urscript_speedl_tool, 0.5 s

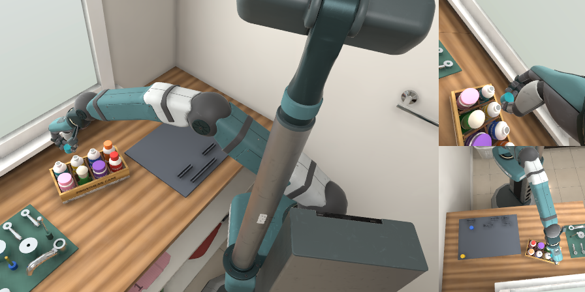R -385 854 710, 1 100 0, -93 1 37, 20, tips 15 28 124, 23 62 126, 6 63 125. Base. Camera 1013, 8 75 66, 99 -11 0

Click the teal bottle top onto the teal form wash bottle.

speedl(in_tool([0.054, 0.041, 0.023, -0.01, 0.01, -0.06]), a=5)
rq_move(242)
set_thumb([-0.002, 0.002, 0.000])
set_index([0.000, 0.000, 0.000])
set_middle([0.000, 0.002, 0.002])
set_base([0.000, 0.000, 0.000])
